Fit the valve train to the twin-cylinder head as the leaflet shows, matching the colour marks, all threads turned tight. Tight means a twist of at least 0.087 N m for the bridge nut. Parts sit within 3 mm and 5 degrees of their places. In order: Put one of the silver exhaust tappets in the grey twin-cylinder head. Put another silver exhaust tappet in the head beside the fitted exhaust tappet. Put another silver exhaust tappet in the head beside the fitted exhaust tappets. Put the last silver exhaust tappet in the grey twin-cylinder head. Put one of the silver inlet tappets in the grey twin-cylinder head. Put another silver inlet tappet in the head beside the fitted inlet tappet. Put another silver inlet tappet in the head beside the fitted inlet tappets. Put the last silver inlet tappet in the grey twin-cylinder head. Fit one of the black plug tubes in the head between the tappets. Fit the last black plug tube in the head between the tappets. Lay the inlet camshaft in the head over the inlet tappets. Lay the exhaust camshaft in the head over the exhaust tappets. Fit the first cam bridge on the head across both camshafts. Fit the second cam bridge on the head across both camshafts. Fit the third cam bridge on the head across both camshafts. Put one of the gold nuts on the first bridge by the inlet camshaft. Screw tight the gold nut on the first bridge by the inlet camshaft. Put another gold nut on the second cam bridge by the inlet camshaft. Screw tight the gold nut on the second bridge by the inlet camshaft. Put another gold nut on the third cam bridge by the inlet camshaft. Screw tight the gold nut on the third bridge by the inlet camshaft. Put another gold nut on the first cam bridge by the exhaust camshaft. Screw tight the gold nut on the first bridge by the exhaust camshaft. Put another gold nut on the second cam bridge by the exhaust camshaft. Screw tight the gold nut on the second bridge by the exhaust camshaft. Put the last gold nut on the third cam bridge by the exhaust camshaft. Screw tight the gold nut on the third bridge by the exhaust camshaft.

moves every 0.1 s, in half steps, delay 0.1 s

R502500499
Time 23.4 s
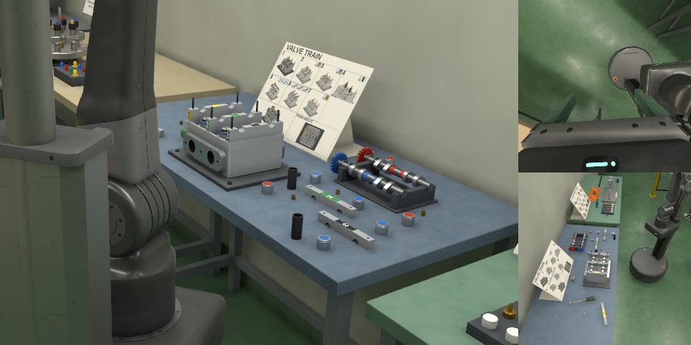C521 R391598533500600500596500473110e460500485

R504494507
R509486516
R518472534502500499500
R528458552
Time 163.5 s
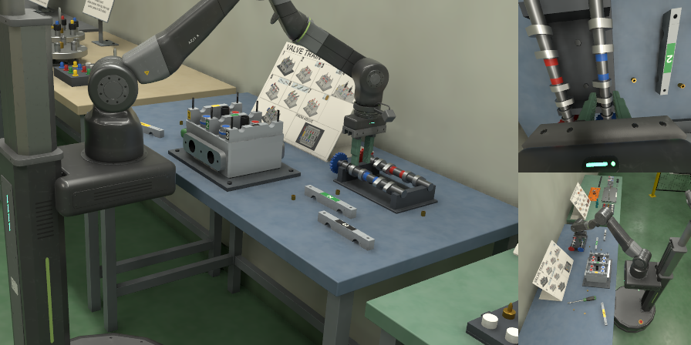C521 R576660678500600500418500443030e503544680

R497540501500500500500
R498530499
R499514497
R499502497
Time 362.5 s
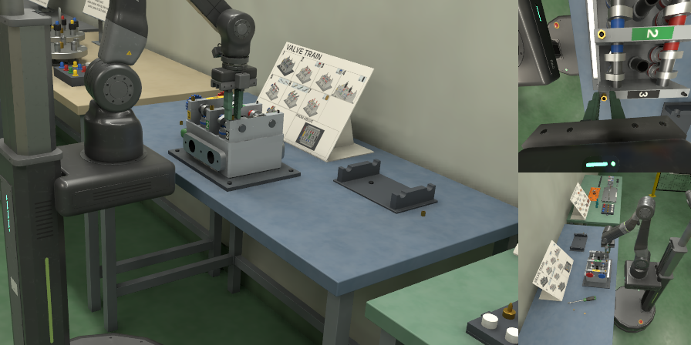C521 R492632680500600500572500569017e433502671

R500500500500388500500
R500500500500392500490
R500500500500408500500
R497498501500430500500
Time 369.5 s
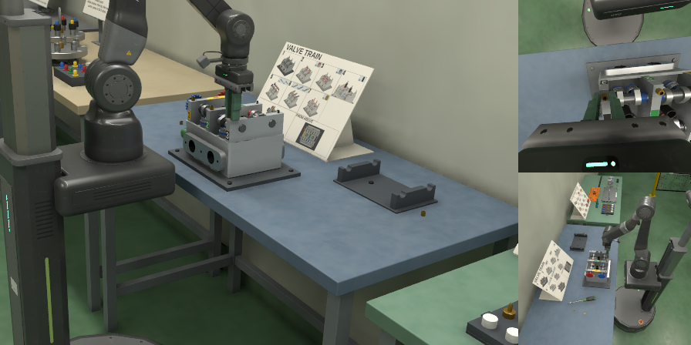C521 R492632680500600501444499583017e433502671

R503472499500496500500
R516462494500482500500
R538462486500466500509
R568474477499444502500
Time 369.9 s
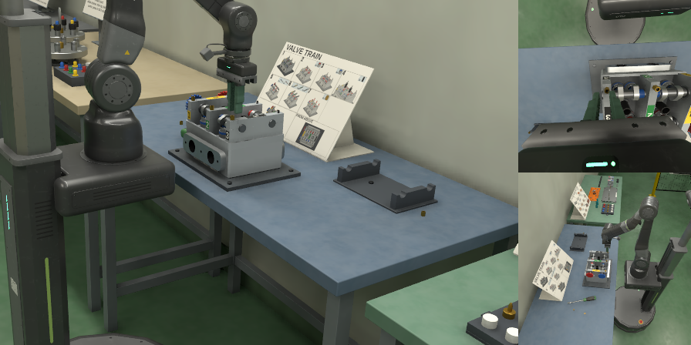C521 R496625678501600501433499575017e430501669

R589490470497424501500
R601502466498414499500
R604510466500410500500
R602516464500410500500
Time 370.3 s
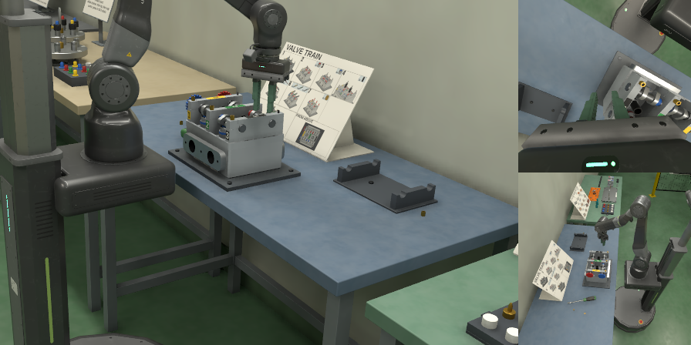C521 R516624671499600501403499523026e447505671

R602518464500410500500
R601520466501410498500
R601524466499410497500
R601526466499410497500
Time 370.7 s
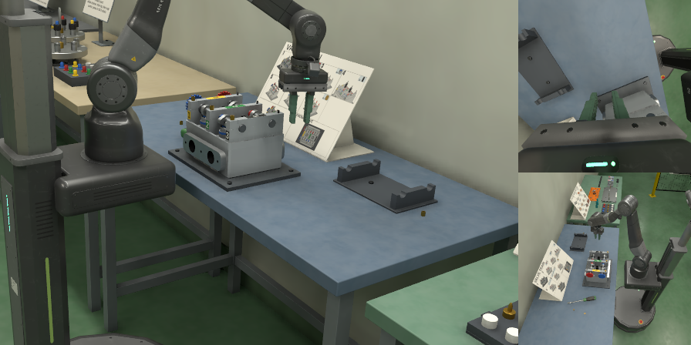C521 R539629664499600501410499457026e467512670

R601528466498410499500
R600528465500410500500
R600530465501410498500
R599532467499412497500
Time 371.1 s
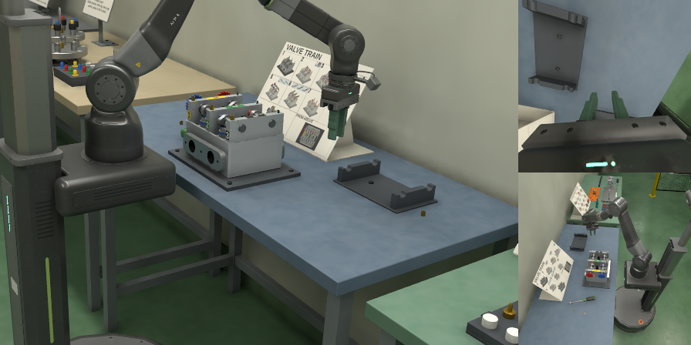C521 R562636656499600500456500410026e486525668

R597534468499412497500
R596534467501412498500
R597536466501414498500
R596538467499414497500
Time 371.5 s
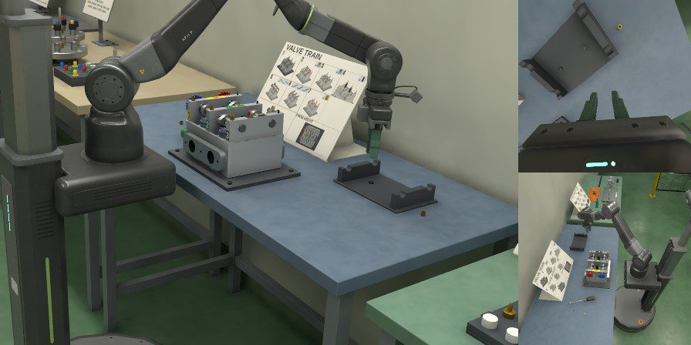C521 R581642649499600500512500401026e499537665

R596540467499414497500
R595544469498416499500
R589548470498420499500
R573550476501434498500
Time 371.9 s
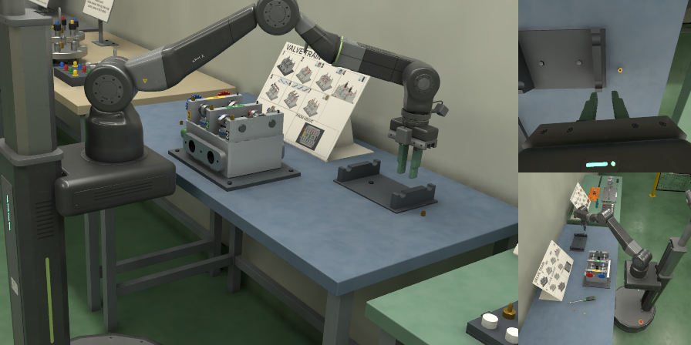C521 R604653642499600499573500432026e518567661

R554546480501450498500
R528538490499472497500
R508528498
R499512502
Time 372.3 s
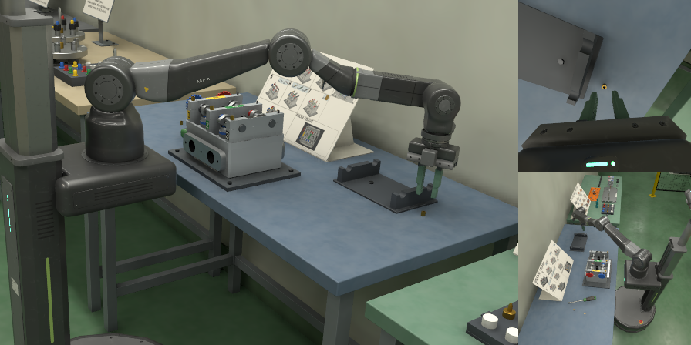C521 R612662639500600500587500451026e523582659

R497504501
hold
R497498501500500500500
hold
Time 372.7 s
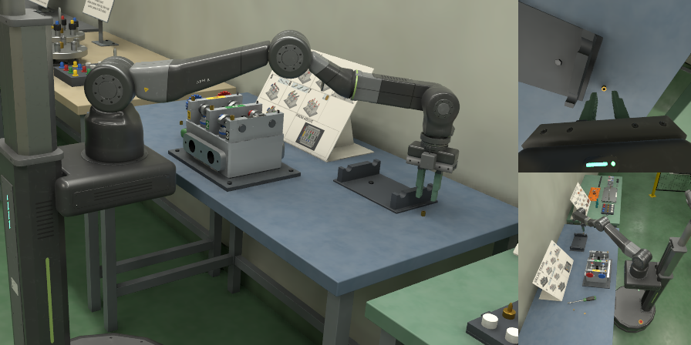C521 R612663639500600500587500451026e523584659

hold
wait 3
R494496501
hold
hold
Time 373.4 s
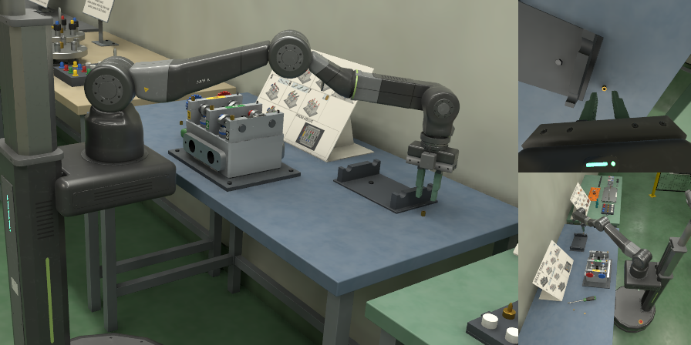C521 R612663639500600500587500451026e523583659

hold
R496510499500494500500
R496524499500488500500
R496536499500486500500
R496542502501488498500
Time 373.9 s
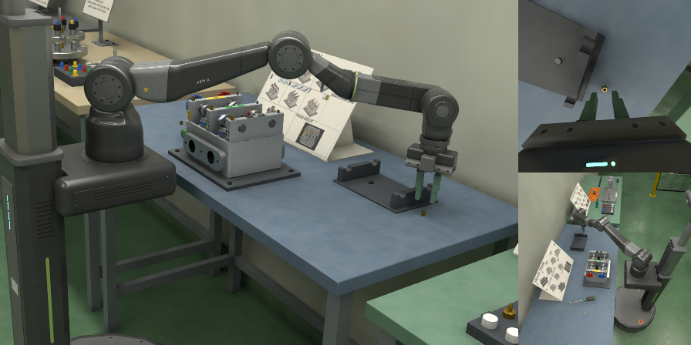C521 R612666639500600500589500455026e524584659

R496538502
R497526501500498500500
hold
R497502501
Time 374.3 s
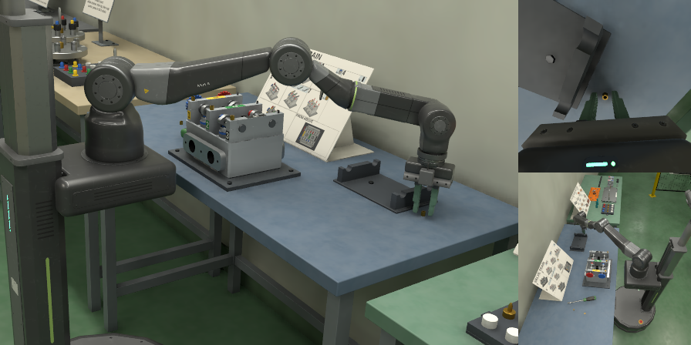C521 R611674639500600500592500460026e525589659

hold
R497498501500500500481
hold
hold
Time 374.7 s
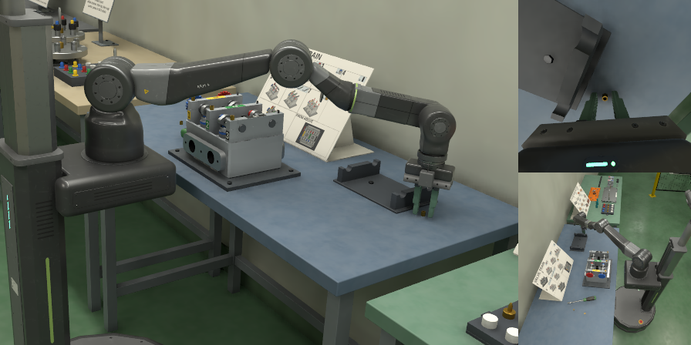C521 R612674639500600500592500460026e525589659

hold
hold
hold
R496496499501500498497
hold
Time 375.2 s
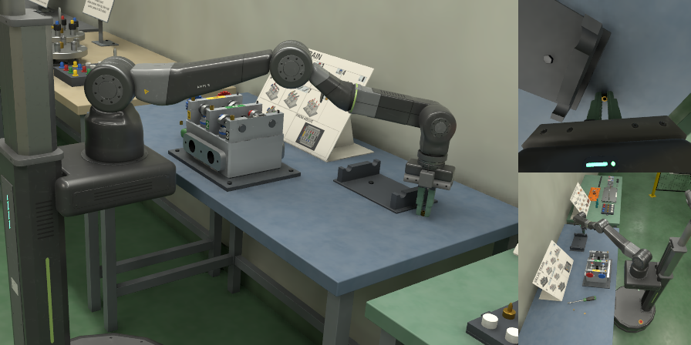C521 R612674639500600500592500460009e525589659

hold
hold
R497484501
R496466502
R489438509500494500500
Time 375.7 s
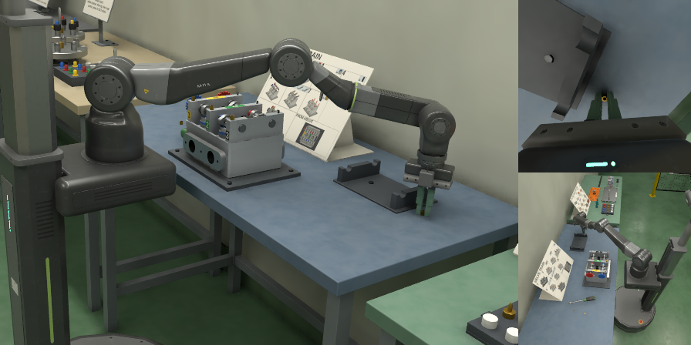C521 R611672639500600501592500460009e524586659

R478418519500486500500
R462408532498476499500
R448412542500468500500
R436422554500460500500
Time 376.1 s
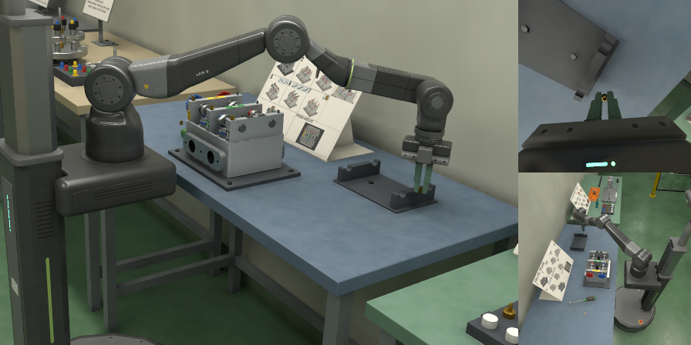C521 R607658643501600500595500469009e520571661

R429432556499456502500
R425440563499452502500
R424446565500450500500
R422452568502450501500
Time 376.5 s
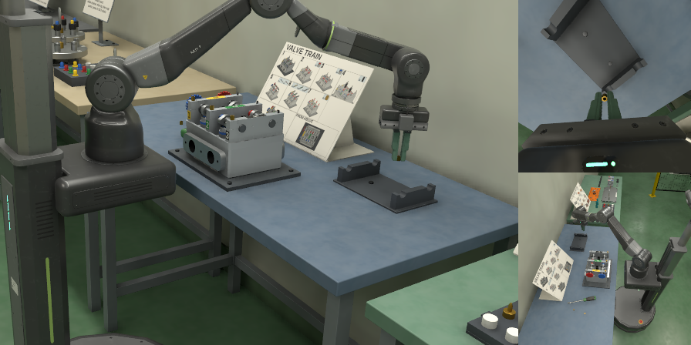C521 R593643655500600500600500501009e508548668

R419456569502448501500
R419460569500446500500
R418462570500446500500
R416466569499448502500
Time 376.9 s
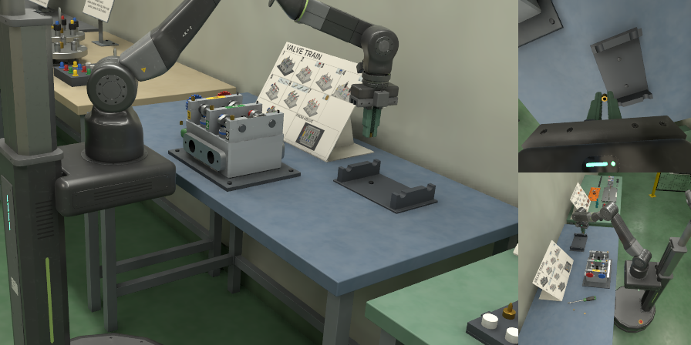C521 R574633672501600500590499544009e490529676

R416470569501446503500
R417474572502446501500
R416476574500446500500
R414476573500446500500
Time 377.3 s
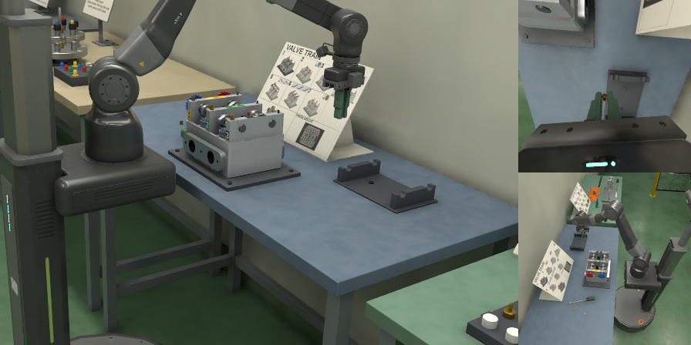C521 R556627687500600500565500576009e476519682

R415478571502444501500
R415482571501444503500
R414484573499444502500
R414486573500444500500
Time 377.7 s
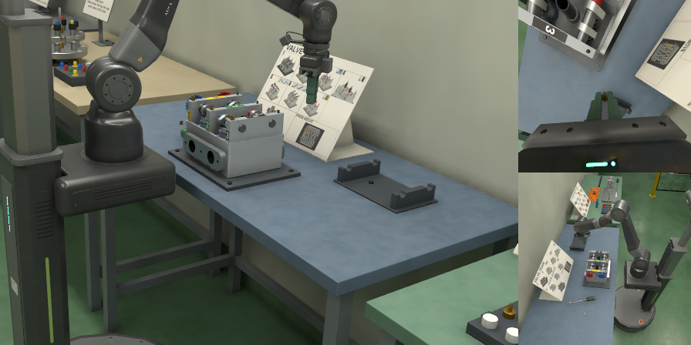C521 R541623701500600500533500594009e465513685

R415486571502446501500
R415488571502446501500
R414492573502444501500
R414496573502444501500
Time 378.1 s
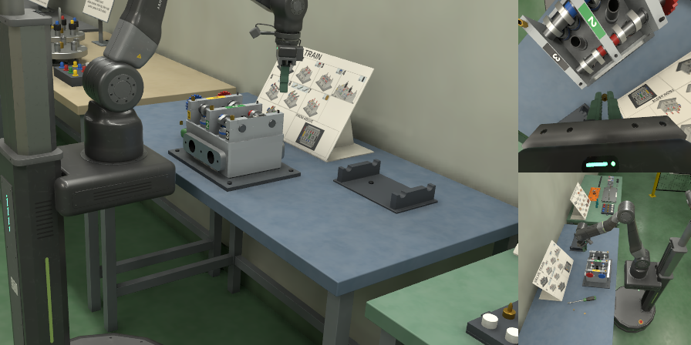C521 R523621716500600500492500600009e452509688

R415498571500444500500
R415502571500444500500
R419508569501448503500
R434516557501456503500
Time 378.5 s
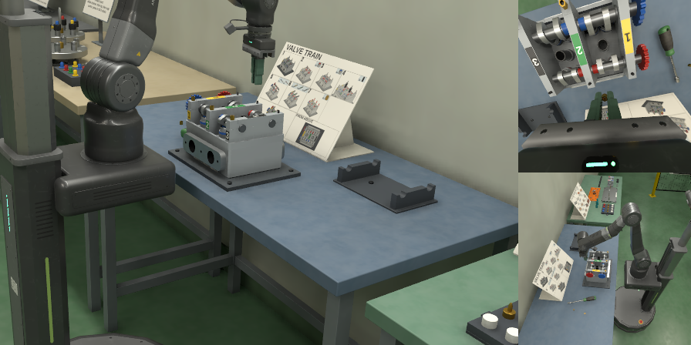C521 R504621732500600499451501587009e443507690

R451522542502468501500
R473524523502482501500
R490522508
R498514499
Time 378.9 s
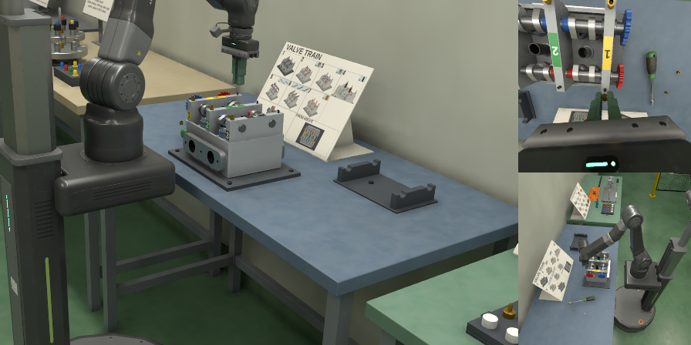C521 R493625742500600499431500572009e440507695

R499508497
hold
hold
hold
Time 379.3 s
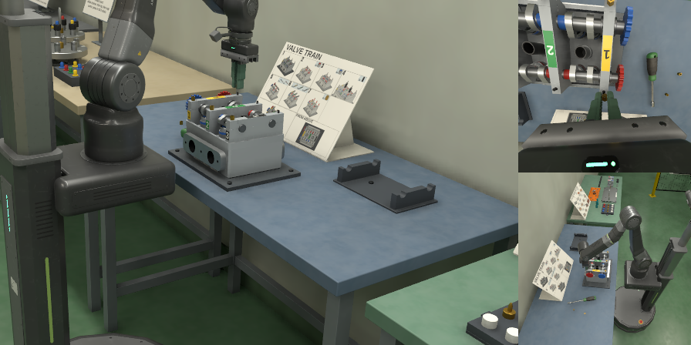C521 R493627742499600499431500572009e441508696

hold
hold
R502500497
hold
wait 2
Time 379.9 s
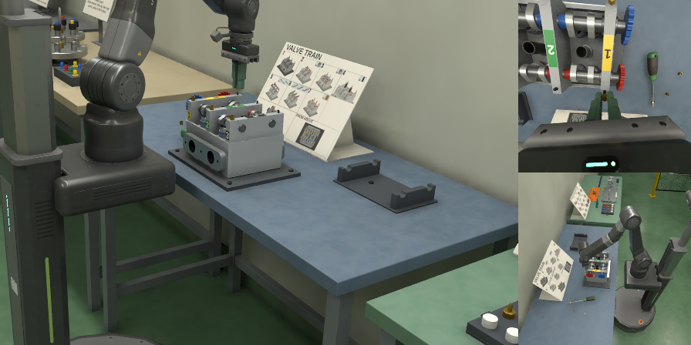C521 R493627742499600499431500572009e441508696

R499504497500498500500
R499510497
R498510499501498498500
R498508499
R498506499
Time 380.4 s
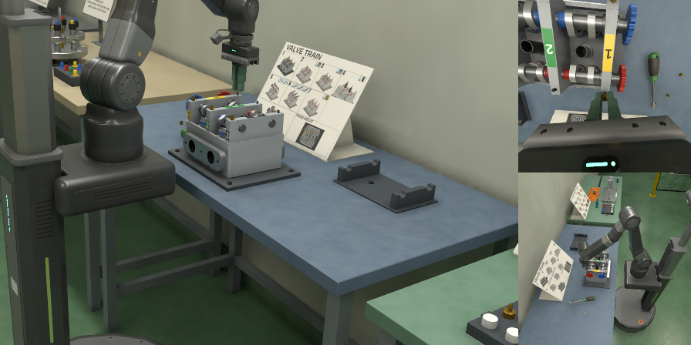C521 R493629742499600500430500571009e442508697

R499504497
R499502497
hold
hold
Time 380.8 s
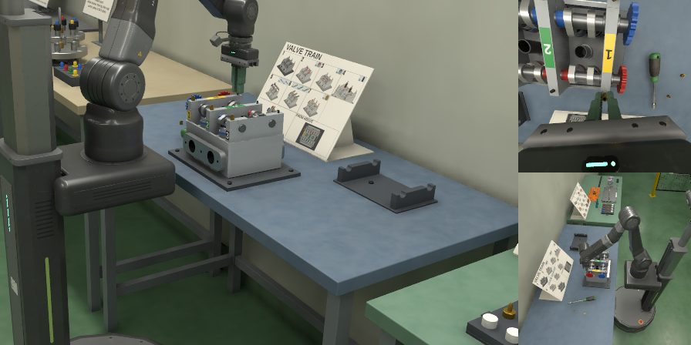C521 R493630742500600500430500571009e442509697

hold
R500498500500548500500
R500500500500596500500
R498500499500616500500
R499498497500616500500
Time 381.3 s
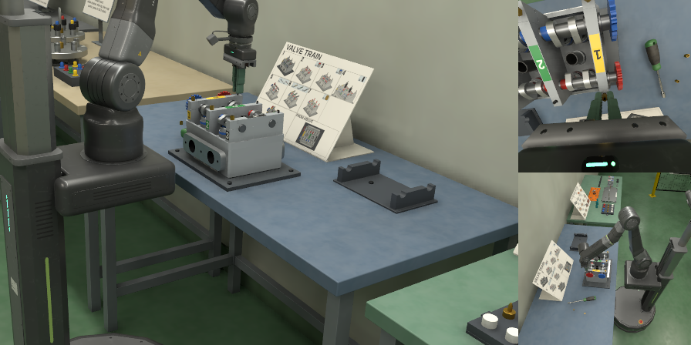C521 R493631742499600500468500595010e442509698

R501498498500616500500
R501498498500616500500
R501498498500616500500
R501498498500616500500
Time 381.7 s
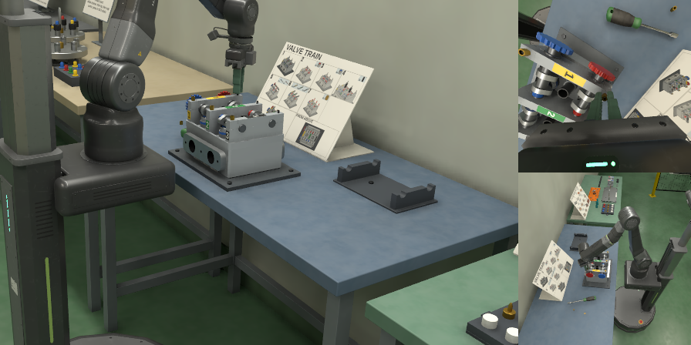C521 R493631742499600501552500585009e442509698

R501498498500616500500
R501498498498616499500
R501498498498616499500
R501498498500616500500
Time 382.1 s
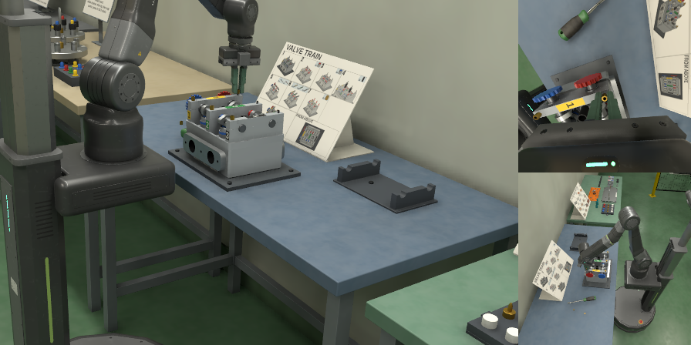C521 R493631742500600500599500516009e442509698

R501498498500616500500
R501498498500616500500
R501498498500616500500
R501498498501616498500
